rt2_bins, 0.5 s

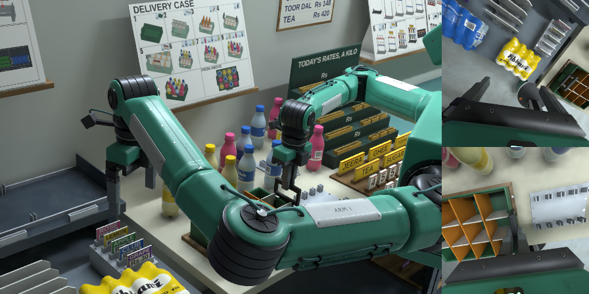R 462 -119 125, 0 0 -100, -34 -94 0, 11. L 601 421 309, 0 0 -100, 0 -100 0, 110. Base. Camera 30 1241 901, 39 -81 -43, -89 -46 7

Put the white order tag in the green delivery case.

0 128 127 127 128 127 128 186 128 128 128 128 128 128 0 128 128 128
